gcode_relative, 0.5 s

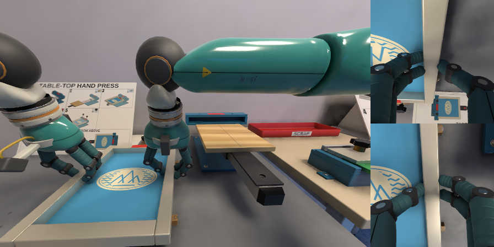R 462 18 872, 28 1 -96, -1 -100 -1, 16, tips 0 -17 145, 12 16 146, -12 16 146. L 460 228 876, 29 0 -96, 1 100 1, 16, tips 0 15 144, 12 -18 146, -12 -17 146. Base. Camera 201 -5 1070, 96 -5 -29, -5 -100 0

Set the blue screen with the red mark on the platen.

T1 G91 G1 X6.4 Y-33.7 Z73.0 A0.0 B0.0 C0.5 S0.6
T2 G91 G1 X6.9 Y-33.4 Z72.5 A-0.1 B-0.1 C-0.1 S0.6
